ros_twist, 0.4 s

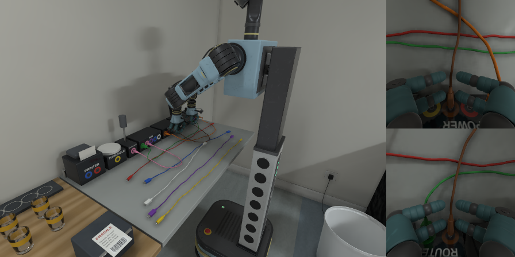R 455 -178 22, -5 0 -100, -1 100 1, 14, tips 19 -15 109, 19 15 109, -19 15 109, -19 -15 109. L 456 -7 20, -4 0 -100, 1 100 0, 14, tips 19 15 109, 19 -15 109, -19 -16 109, -19 16 109. Base. Camera -230 947 566, 47 -79 -40, -85 -52 2

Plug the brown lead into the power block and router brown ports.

right_twist: {linear: {x: -0.015, y: -0.003, z: -0.001}, angular: {x: 0.00, y: 0.01, z: 0.00}}
right_gripper: {position: 0.015}
right_thumb: {thumb_x: 0.000, thumb_y: 0.000, thumb_z: 0.000}
right_index: {index_x: 0.000, index_y: 0.000, index_z: 0.000}
right_middle: {middle_x: 0.000, middle_y: 0.000, middle_z: 0.000}
right_ring: {ring_x: 0.000, ring_y: 0.000, ring_z: 0.000}
left_twist: {linear: {x: -0.016, y: 0.000, z: 0.001}, angular: {x: 0.01, y: 0.01, z: 0.01}}
left_gripper: {position: 0.014}
left_thumb: {thumb_x: 0.000, thumb_y: 0.000, thumb_z: 0.000}
left_index: {index_x: 0.000, index_y: 0.000, index_z: 0.000}
left_middle: {middle_x: 0.000, middle_y: 0.000, middle_z: 0.000}
left_ring: {ring_x: 0.000, ring_y: 0.000, ring_z: 0.000}
cmd_vel: {linear: {x: 0.000, y: 0.000}, angular: {z: 0.000}}
